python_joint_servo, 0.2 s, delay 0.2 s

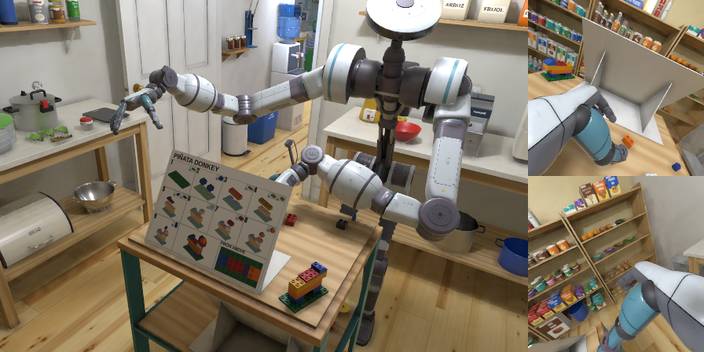R joints 22 60 30 92 78 -59 44, 680 -692 1145, 52 62 -59, 76 -65 0, 119, tips 21 -14 152, 30 130 154, 6 130 155. L joints 69 14 -83 116 -8 -83 138, 593 -265 956, 37 -73 -57, -89 -46 0, 34, tips 22 -21 153, 21 -96 155, 9 -54 93. Torso joints 493. Base. Camera 1573 311 1628, -78 -43 -45, -51 86 6
right.servo_j([0.381, 1.039, 0.529, 1.608, 1.367, -1.035, 0.770])
right.gripper.move(0.119)
right.move_thumb(0.021, -0.014, 0.152)
right.move_index(0.030, 0.130, 0.154)
right.move_middle(0.006, 0.130, 0.155)
left.servo_j([1.210, 0.238, -1.440, 2.023, -0.148, -1.446, 2.410])
left.gripper.move(0.034)
left.move_thumb(0.022, -0.021, 0.153)
left.move_index(0.021, -0.096, 0.155)
left.move_middle(0.009, -0.054, 0.093)
torso.move(0.493)
base.move(0.000, 0.000, 0.000)

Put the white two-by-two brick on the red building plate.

right.servo_j([0.380, 1.039, 0.530, 1.609, 1.368, -1.035, 0.770])
left.servo_j([1.215, 0.149, -1.498, 1.942, -0.128, -1.313, 2.375])
left.move_thumb(0.022, -0.020, 0.154)
